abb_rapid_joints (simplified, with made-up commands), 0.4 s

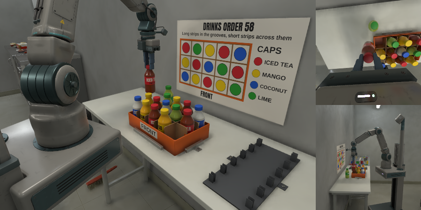R joints -21 21 -25 106 10 56 11, 530 6 239, 0 0 -100, -34 -94 0, 28. Torso joints 533. Base. Camera -226 -519 434, 77 50 -39, 53 -85 -2
MoveAbsJ [-21.2,20.6,-25.1,105.6,10.2,55.9,11.3], v10, fine, tool0;
g_MoveTo 28.4;
Set_torso [532.8];
Set_base [0.0,0.0,0.0];

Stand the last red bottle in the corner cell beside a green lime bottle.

MoveAbsJ [-15.1,18.8,-26.6,110.0,10.0,53.5,3.4], v200, fine, tool0;
g_MoveTo 24.5;
